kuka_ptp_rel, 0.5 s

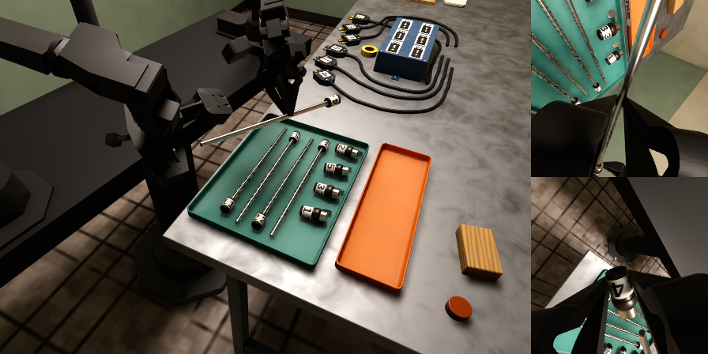R joints 22 11 91 16 94 -44, 369 -284 176, -34 16 -93, -84 40 38, 22. L joints 54 29 74 -16 28 -56, 463 -33 177, 55 -54 -63, 61 -25 75, 9. Camera 754 -538 587, -39 58 -72, 82 57 2

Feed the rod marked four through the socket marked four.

R: PTP_REL {A1 2.24, A2 2.38, A3 -3.40, A4 0.80, A5 1.31, A6 1.17}
R: GRIP(12.4)
L: GRIP(0.0)
